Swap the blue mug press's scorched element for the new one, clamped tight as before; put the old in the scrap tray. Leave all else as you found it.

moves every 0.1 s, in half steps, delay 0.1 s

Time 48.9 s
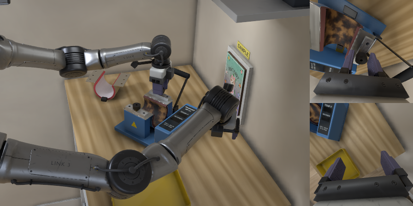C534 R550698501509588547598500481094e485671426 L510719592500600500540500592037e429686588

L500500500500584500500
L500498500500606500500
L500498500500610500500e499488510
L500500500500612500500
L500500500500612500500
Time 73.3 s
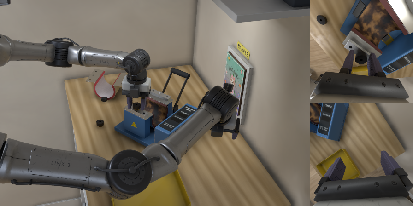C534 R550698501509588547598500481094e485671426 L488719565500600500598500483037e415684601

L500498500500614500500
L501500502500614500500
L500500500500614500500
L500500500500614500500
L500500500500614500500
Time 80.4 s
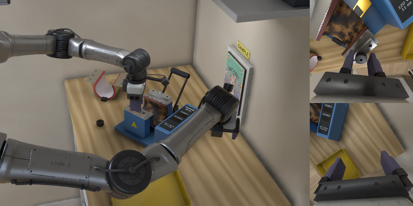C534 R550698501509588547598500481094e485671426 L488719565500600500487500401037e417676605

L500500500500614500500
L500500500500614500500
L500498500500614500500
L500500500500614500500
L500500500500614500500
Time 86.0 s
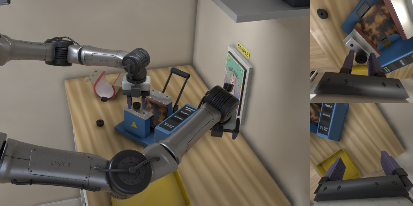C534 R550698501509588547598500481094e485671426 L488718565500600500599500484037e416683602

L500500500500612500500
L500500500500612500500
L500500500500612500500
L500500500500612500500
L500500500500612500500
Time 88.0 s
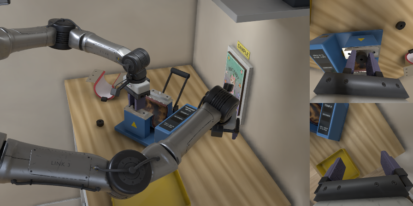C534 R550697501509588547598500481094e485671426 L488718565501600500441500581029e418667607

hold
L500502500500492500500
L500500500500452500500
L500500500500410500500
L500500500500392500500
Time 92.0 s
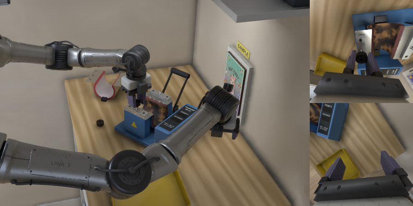C534 R549698501509588547598500481094e485671426 L488714565500600499582500558028e416687599

L489478476500532500500e508470512
L479512459500554500500e502478511
L470544446500572500500e497504499
L464560435500582500500e496520490
L464564433500584500500
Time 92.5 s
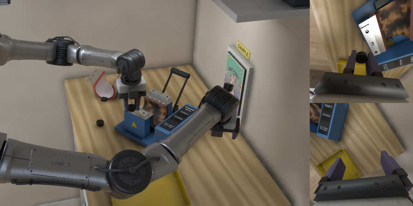C534 R549698501509588547598500481094e485671426 L482716554500600500599500515028e416683601

L468564435500584500500
L467562438500584500500
L466564436500584500500
L466564436500584500500
L467562438500582500500
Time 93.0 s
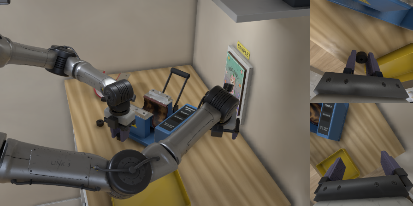C534 R549698501509588547598500481094e485671426 L473734536500600500579500438028e417689597

L471558443500574500500
L481552462500548500500
L491544487500520500500
L497532499
L500522500499500498518
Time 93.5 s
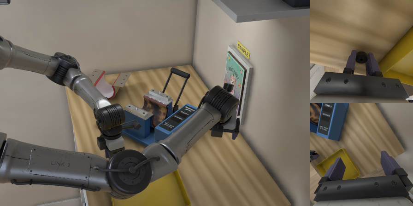C534 R550698501509588547598500481094e485671426 L468748526500600501543501410028e419695591

L502512499
hold
hold
hold
hold
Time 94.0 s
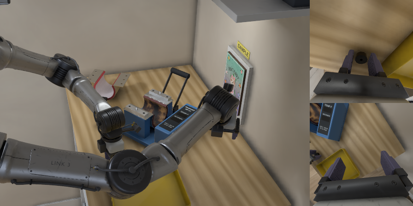C534 R550698501509588547598500481094e485671426 L468751526501600500543500410044e418696590

hold
hold
L500482500
L501458502
L505432508497506499500
L511414517496514498500
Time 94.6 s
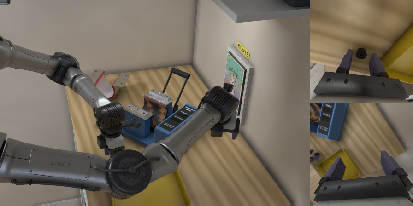C534 R549698501509588547598500481094e485671426 L468746526501600500543500410046e419695591

L520410535495528492500
L530418550493544485494
L541430568492560479500
L549438580491570475500
L553442587492574469500
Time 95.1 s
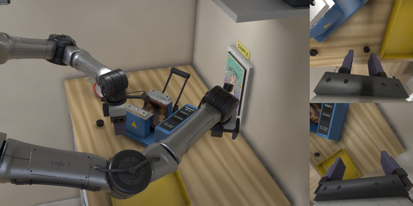C534 R550697501509588547598500481094e485671426 L476723540512599491503490400040e416681602

L553444587496574467500
L551448584499570465500
L545458574502562466500e466466529
L528484548502542477500
L511510521502520489500
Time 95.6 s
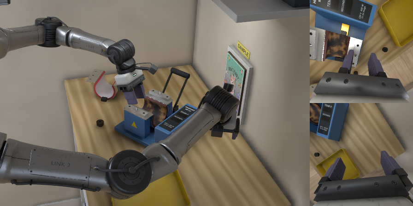C534 R550698501509588547598500481094e485671426 L488709560530592476444496417040e405669614

L503514505
hold
hold
hold
L501514497
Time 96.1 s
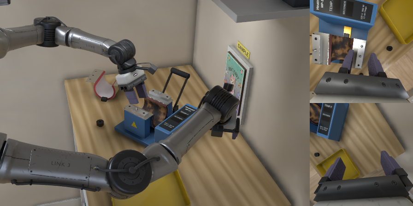C534 R550697501509588547598500481094e485671426 L490711563532591474437500422040e403669614

L501526497
L500538500
L500542500
L499538498498500501500
L499530498499500503460
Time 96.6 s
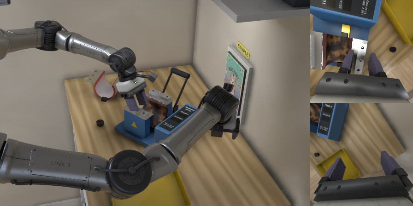C534 R549698501509588547598500481094e485671426 L490720563532591474437500422040e403672613

L500516500
hold
hold
hold
hold
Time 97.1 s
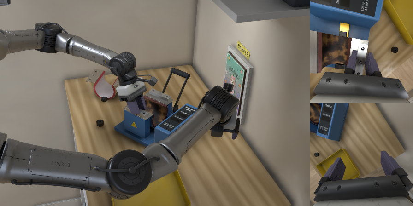C534 R550697501509588547598500481094e485671426 L490723563531591474437499422025e403674613

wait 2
L500498500
L500484500
L500470500
L500464500
L500466500
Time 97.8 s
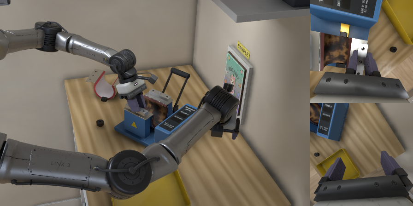C534 R550697501509588547598500481094e485671426 L490719563531591474437499422021e403672613

L501478502
hold
L500498500
hold
L499498498
L498488497500498500500
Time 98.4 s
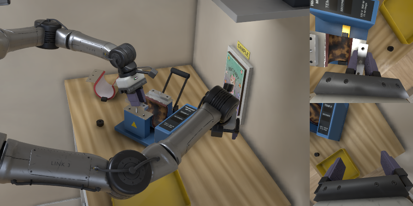C534 R550698501509588547598500481094e485671426 L490714563531591474437499422021e404671614

L491482489500494500500
L470496464502480499500
L450518440502466499500
L438538426500460500500
L442552428500462500500
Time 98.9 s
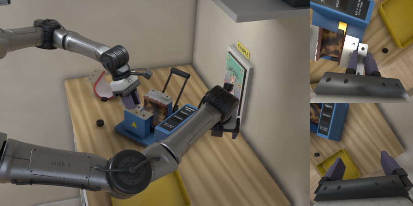C534 R550697501509588547598500481094e485671426 L485713557534592479446500416021e402672614

L457576447501472502500
L471598466499482503500e498550478
L485606484498490501500e492546479
L495602496e490542480
L500580500
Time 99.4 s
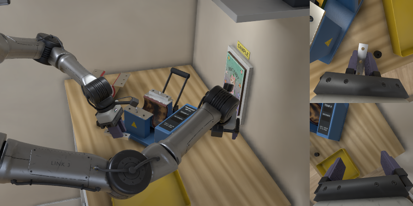C534 R550697501509588547598500481094e485671426 L474733543538592488470500404021e401685608

L500556500
L500534500
L500522500500500500519
L501512502
hold
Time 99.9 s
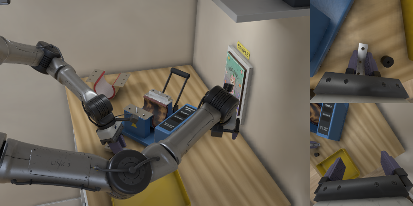C534 R549698501509588547598500481094e485671426 L473751542538592488471500404021e400691605

hold
hold
hold
hold
hold
L500482500
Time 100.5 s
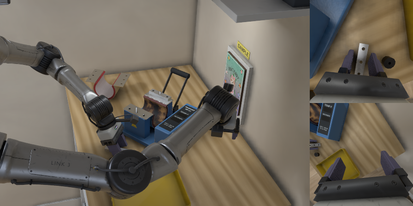C534 R550697501509588547598500481094e485671426 L473752543538592488471500404040e400691605

L500458500
L500428500
L500404500
L501390502e514450522
L505388504
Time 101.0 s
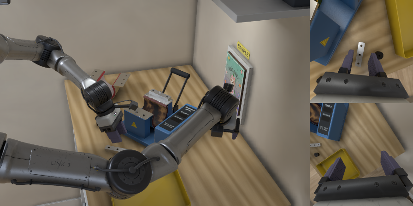C534 R550697501509588547598500481094e485671426 L473737543538592488471500404040e401686608

L517396520500504500500
L533410541500510500500
L554442565499516498500
L568474580499518498500
L572492587499520498500
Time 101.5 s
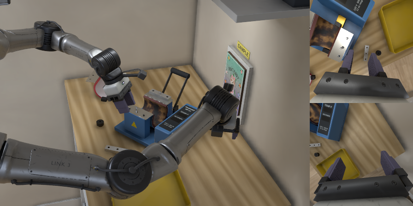C534 R550697501509588547598500481094e485671426 L482711554538591485463500407040e403672613

L574500590500522496500
L574502590500520496500
L573502589501520497500
L570502583499520498500
L564502578499518498500
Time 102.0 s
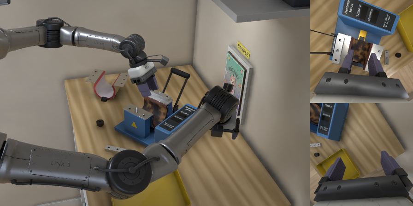C534 R549698501509588547598500481094e485671426 L500711576536590477447500415040e406669613

L549500559501514497500
L532502539501510497500
L516502518
L505502504
hold
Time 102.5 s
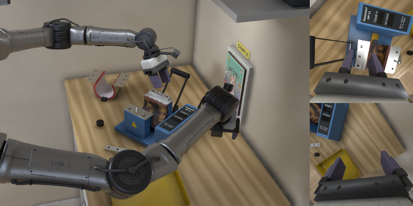C534 R550698501509588547598500481094e485671426 L512711590535590472437500422040e414669609

hold
L500512500501500502500
L500526500
L500538500
L498544501
L500540500
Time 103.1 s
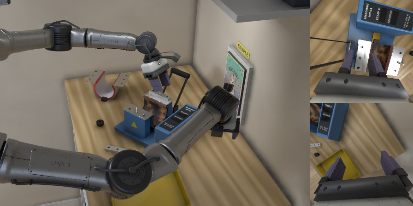C534 R550697501509588547598500481094e485671426 L512715590534590473437500422040e415671608

L499530498500500500460
L500516500
hold
L500500500
hold
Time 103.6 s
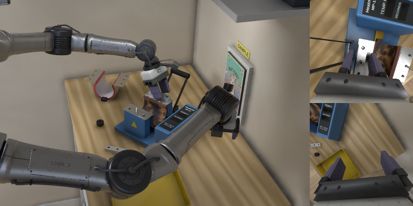C534 R549697501509588547598500481094e485671426 L512723590534590473437500422040e415674607

hold
hold
hold
L500498500
L500484500
L500470500
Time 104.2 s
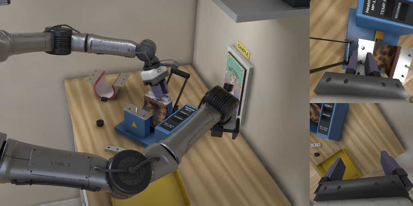C534 R550697501509588547598500481094e485671426 L512723590534590473437500422021e415674607

L501462502
L500466500
L500478500
hold
hold
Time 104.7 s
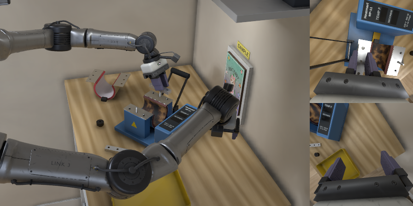C534 R550697501509588547598500481094e485671426 L512715590534590473437500422021e414671608

hold
L497484499
L489470502501496502500
L462478510501482502500
L430502516500466500500
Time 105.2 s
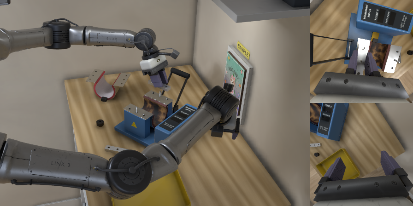C534 R550697501509588547598500481094e485671426 L510710591534590474440500420021e413669609

L402526522500454500500e398488549
L392542524500448500500
L387546524498446501500
L386550526498446501500
L393556526498448501500
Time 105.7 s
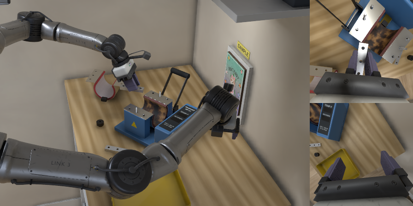C534 R550697501509588547598500481094e485671426 L482719597542590492482500402021e387666620

L407568521498454501500
L442590513500470500500
L479606504501488502500
L497594499
L500568500500500500500
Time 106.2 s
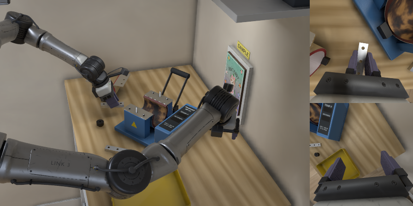C534 R550698501509588547598500481094e485671426 L465743600542591504510500400021e373668621

L498542501
L500528500500500500519
hold
L500504500
hold
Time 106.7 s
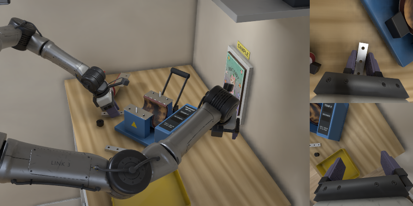C534 R550697501509588547598500481094e485671426 L465751600542590504510500400028e375674620

hold
hold
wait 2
L500484500e500488504
L500464500e496474509
L504436500500502500500
